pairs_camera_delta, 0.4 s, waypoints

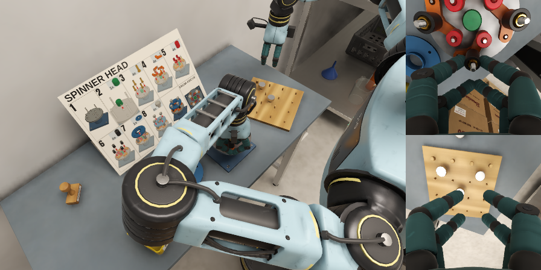R 229 -259 847, 5 57 82, 33 -79 52, 24, tips 19 -20 131, 19 21 131, -19 20 131, -19 -20 131. L 84 32 722, 5 56 83, 100 1 -7, 14, tips 18 14 131, 19 -16 131, -19 -4 128, -19 8 128. Base. Camera 739, -5 -56 -82

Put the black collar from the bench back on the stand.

R: position x=-1 y=+0 z=+0 rotation rx=+0.1 ry=+0.0 rz=+0.0 grip=+1 index index_x=+0 index_y=+0 index_z=+0 middle middle_x=+0 middle_y=+0 middle_z=+0 ring ring_x=+0 ring_y=+0 ring_z=+0 | L: position x=+0 y=+0 z=+0 rotation rx=+0.1 ry=-0.2 rz=+0.2 grip=+14 thumb thumb_x=+0 thumb_y=+9 thumb_z=+0 index index_x=+0 index_y=-9 index_z=+0 middle middle_x=+0 middle_y=-13 middle_z=+2 ring ring_x=+0 ring_y=+10 ring_z=+1 | base forward=+0 left=+0 turn_left=+0.0
